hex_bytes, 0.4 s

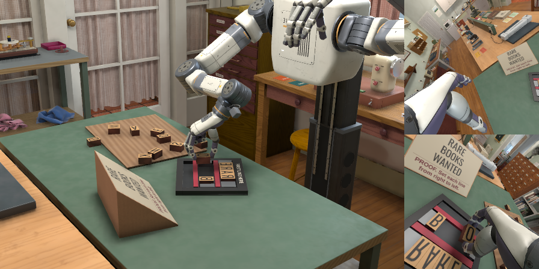R 8 675 1512, 0 100 1, -99 0 -10, 40, tips 15 19 124, 24 73 125, 7 74 125, -10 41 59, -22 40 53. L 245 244 1220, 0 100 0, 80 0 60, 96, tips 15 12 123, 21 -106 124, 4 -106 125, -13 -107 122, -28 -104 102. Base. Camera 744, 0 37 93, 100 -1 0

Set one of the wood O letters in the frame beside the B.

A117BD8598187FD8B7BD9800800800800800800800800800800800800800800800800800800800800800000800800800800800800800800800800800800800800800800800800
